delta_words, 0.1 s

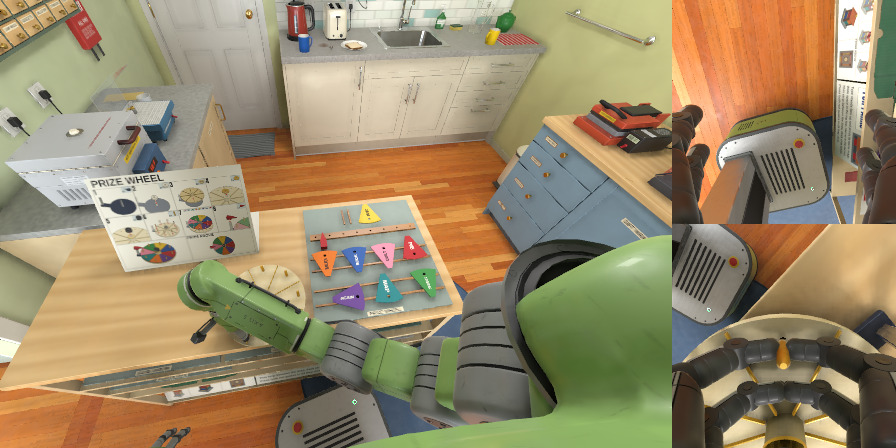R -240 717 216, 0 100 1, -83 -1 56, 2, tips 19 -10 130, 18 9 131, -18 6 129, -18 -6 129. L -412 928 -84, 0 100 0, -4 0 100, 126, tips 18 74 147, 18 -74 147, -18 -74 147, -18 74 147. Base. Head -20 52. Camera 1613, 2 79 62, 100 -2 0

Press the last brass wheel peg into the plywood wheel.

R down 1 away 1 tipnear 1 tipleft 1 close 2t500510494i499483489m500486490r500514490 L right 0
